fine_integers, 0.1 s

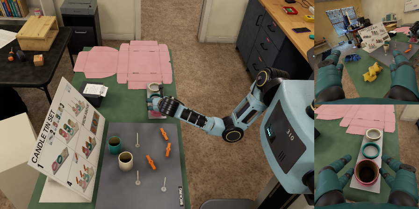R 492 -403 74, 18 -77 -61, -97 -22 0, 65, tips 19 -41 131, 19 40 131, -19 38 131, -19 -38 131. L 381 309 286, 82 -55 -16, -58 -78 -24, 112, tips 19 66 131, 19 -66 131, -19 -66 131, -19 66 131. Base. Camera 557 478 920, -5 -71 -70, -100 3 5
49150,-40274,7354,18886,-15056,9242,6528,1857,-4105,13093,1857,4043,13063,-1857,3830,13096,-1857,-3750,13083,38090,30875,28581,20394,-9171,18755,11170,1856,6612,13103,1857,-6615,13100,-1857,-6615,13100,-1857,6616,13100,0,0,0

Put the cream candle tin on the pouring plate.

49136,-40241,8467,18885,-15055,9245,6543,1857,-4128,13093,1857,4082,13063,-1857,4027,13090,-1857,-4005,13082,38095,30867,28583,20388,-9180,18768,11170,1856,6612,13103,1857,-6616,13100,-1857,-6616,13100,-1857,6616,13100,-7,-4,0
